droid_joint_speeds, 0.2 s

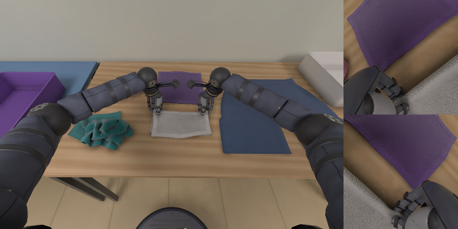R joints 62 31 -71 80 59 -78 41, 583 -149 830, -39 0 -92, 91 10 -39, 0, tips 19 43 122, 23 58 126, 4 55 125, -13 51 122, -27 53 109. L joints 67 20 -77 75 59 -77 49, 583 62 831, -39 0 -92, -92 10 39, 1, tips 16 -42 123, 20 -58 125, 4 -57 125, -13 -52 122, -28 -54 109. Torso joints 689. Base. Head 0 52. Camera 126 0 1393, 62 0 -78, 0 -100 0

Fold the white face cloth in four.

[0.01, -0.02, 0.00, -0.05, 0.01, 0.01, -0.03, 0.95, -0.013, -0.111, 0.041, 0.002, 0.068, 0.019, -0.002, 0.042, 0.011, 0.000, 0.028, 0.000, 0.000, 0.021, 0.000, 0.01, -0.01, 0.00, -0.02, 0.01, 0.00, -0.01, 0.94, -0.010, 0.109, 0.041, 0.004, -0.067, 0.021, -0.001, -0.037, 0.011, 0.000, -0.027, -0.003, 0.000, -0.023, 0.000, 0.000, 0.000, 0.000, 0.00, 0.00, 0.00]
